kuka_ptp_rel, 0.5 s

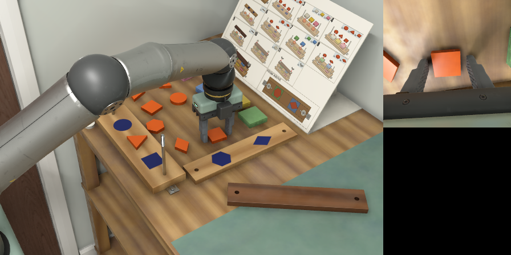R joints 25 50 44 78 -36 67 -60, 653 2 834, 0 0 -100, 99 -12 0, 57. Torso joints 397. Camera 90 -766 1662, 41 64 -65, 84 -54 0

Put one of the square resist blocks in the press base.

PTP_REL {A1 0.03, A2 -0.09, A3 0.00, A4 0.03, A5 0.04, A6 0.01, A7 -0.02}
GRIP(0.3)
